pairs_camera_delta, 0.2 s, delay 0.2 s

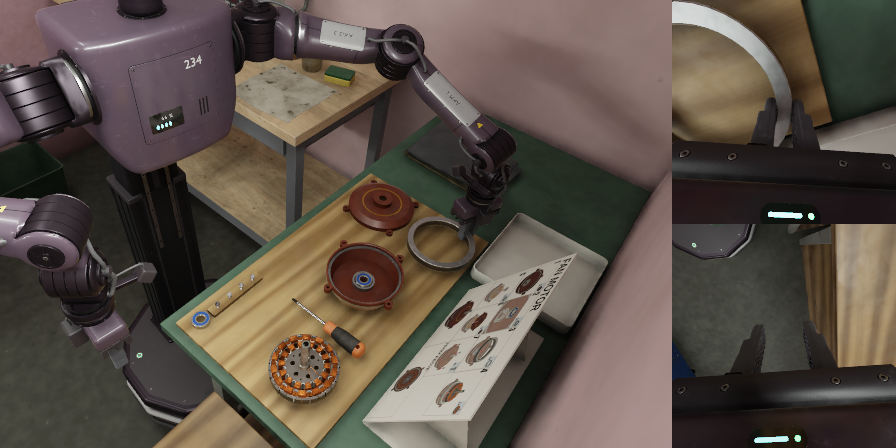R -368 208 802, -8 69 72, 70 55 -45, 39. L 331 24 1237, -6 68 73, 91 -26 33, 15. Base. Camera 924, 8 -69 -72

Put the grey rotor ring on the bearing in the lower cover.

R: position x=-1 y=-1 z=+0 rotation rx=+0.0 ry=+0.0 rz=-0.2 | L: position x=-38 y=-23 z=-58 rotation rx=-0.6 ry=-0.9 rz=+0.7 grip=-15 | base forward=+0 left=+0 turn_left=+0.0
